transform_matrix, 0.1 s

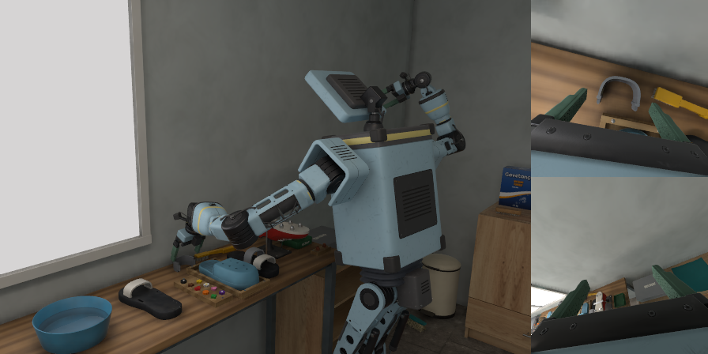R 329 -466 1446, 82 29 -49, 10 -92 -38, 110. L 543 476 867, 41 5 -91, 13 -99 0, 109. Base. Camera -896 1340 1544, 73 -65 -22, -66 -75 1
right matrix: 0.566 0.101 0.818 0.329 -0.261 -0.919 0.294 -0.466 0.782 -0.380 -0.494 1.446; gripper: 0.110
left matrix: 0.903 0.126 0.410 0.543 0.116 -0.992 0.049 0.476 0.413 0.004 -0.911 0.867; gripper: 0.109
base: 0.000 0.000 0.000

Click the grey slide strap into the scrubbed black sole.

right matrix: 0.566 0.100 0.818 0.329 -0.261 -0.919 0.294 -0.466 0.782 -0.380 -0.494 1.446
left matrix: 0.903 0.125 0.411 0.547 0.115 -0.992 0.049 0.476 0.414 0.003 -0.910 0.841
